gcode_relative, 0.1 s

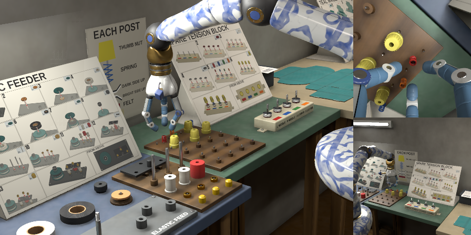R 673 -15 62, -1 0 -100, 99 -10 -1, 36, tips 0 -26 146, 23 13 147, -22 13 147. Base. Camera -34 1266 582, 44 -84 -32, -89 -45 -4

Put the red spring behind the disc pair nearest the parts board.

G91 G1 X-0.2 Y0.4 Z-4.6 A0.0 B0.0 C0.0 S26.1
M100 (thumb) 0.0 1.5 0.0
M100 (index) -1.0 -0.5 0.0
